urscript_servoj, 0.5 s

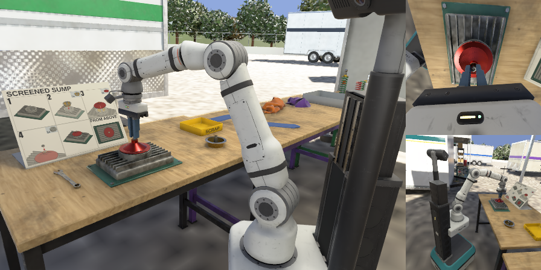R joints 29 20 85 0 75 -85, 532 -265 127, 0 0 -100, 83 -56 0, 12. Torso joints 302. Base. Camera 213 685 461, 7 -94 -32, -100 -8 3
servoj([0.5108, 0.3570, 1.4863, 0.0001, 1.3010, -1.4869])
rq_move(227)
set_torso([0.302])
set_base([0.000, 0.000, 0.0000])

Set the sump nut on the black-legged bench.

servoj([0.5107, 0.3558, 1.4760, 0.0001, 1.3128, -1.4867])
rq_move(255)
